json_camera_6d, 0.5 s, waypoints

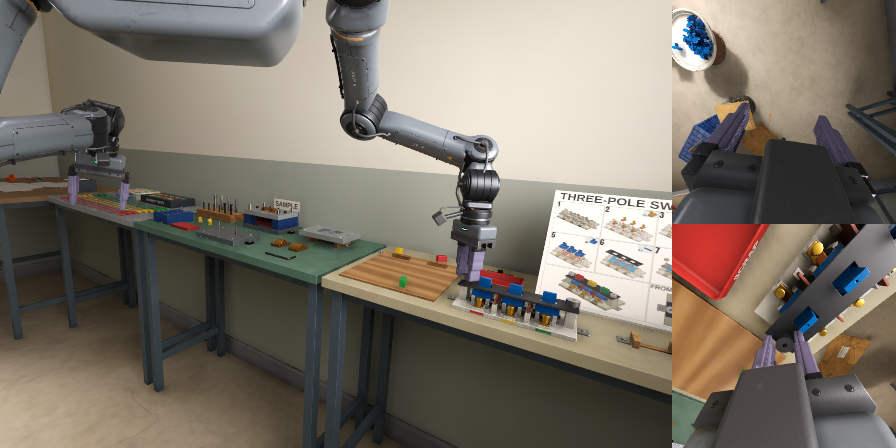R 312 116 826, -5 97 22, 32 22 -92, 29. L -598 -56 879, -26 92 29, 89 11 44, 94. Base. Camera 334, 5 -98 -21
{"right": {"position": [0.312, 0.116, 0.826], "rotation": [0.946, -0.028, 0.324, 0.322, 0.222, -0.920], "gripper": 0.029}, "left": {"position": [-0.598, -0.056, 0.879], "rotation": [-0.371, -0.374, 0.850, 0.893, 0.108, 0.438], "gripper": 0.094}, "base": [0.000, 0.000, 0.000]}

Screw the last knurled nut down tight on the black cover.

{"right": {"position": [0.311, 0.116, 0.826], "rotation": [0.927, -0.041, 0.374, 0.373, 0.222, -0.901], "gripper": 0.000}, "left": {"position": [-0.598, -0.056, 0.879], "rotation": [-0.371, -0.374, 0.850, 0.893, 0.108, 0.438], "gripper": 0.094}, "base": [0.000, 0.000, 0.000]}
